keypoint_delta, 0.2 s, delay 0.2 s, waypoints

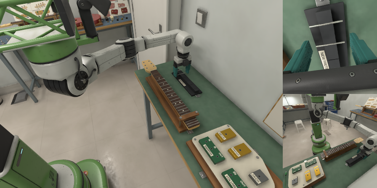R 203 623 848, 0 100 0, 94 0 33, 76. Base. Camera 662, -6 68 73, 100 9 0

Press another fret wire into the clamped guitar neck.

R500502500532500509471500490 B499500500
